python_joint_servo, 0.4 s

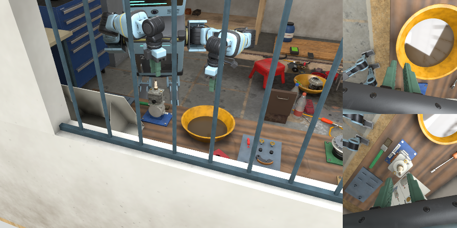R joints 155 -4 -106 48 -54 99 106, 569 19 262, -2 0 -100, 82 57 -2, 30. L joints 141 46 -91 88 102 -101 -76, 562 282 170, 1 0 -100, 87 -50 1, 16. Torso joints 306. Base. Camera 1670 86 846, -80 0 -60, 1 100 -1
right.servo_j([2.714, -0.075, -1.847, 0.844, -0.935, 1.737, 1.859])
right.gripper.move(0.030)
left.servo_j([2.454, 0.799, -1.596, 1.544, 1.774, -1.757, -1.329])
left.gripper.move(0.016)
torso.move(0.306)
base.move(0.000, 0.000, 0.000)

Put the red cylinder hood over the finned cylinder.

right.servo_j([2.708, -0.088, -1.850, 0.821, -0.937, 1.742, 1.850])
left.servo_j([2.451, 0.799, -1.597, 1.536, 1.772, -1.755, -1.338])
base.move(0.010, 0.009, 0.000)
